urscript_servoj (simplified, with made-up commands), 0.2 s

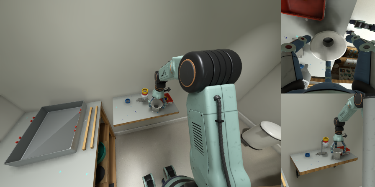R joints 10 25 96 2 49 -166, 485 -83 82, -1 0 -100, -91 42 1, 101, tips 0 -58 147, 52 30 147, -50 29 147. Torso joints 225. Camera 54 186 658, 69 -22 -69, -30 -95 0
servoj([0.1665, 0.4402, 1.6833, 0.0411, 0.8606, -2.9009])
rq_move(74)
set_thumb([0.000, -0.058, 0.147])
set_index([0.052, 0.030, 0.147])
set_middle([-0.050, 0.029, 0.147])
set_torso([0.225])

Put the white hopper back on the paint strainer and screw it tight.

servoj([0.1650, 0.4786, 1.6997, 0.0430, 0.8037, -2.9023])
rq_move(101)
set_thumb([0.000, -0.055, 0.147])
set_index([0.043, 0.024, 0.147])
set_middle([-0.040, 0.023, 0.147])
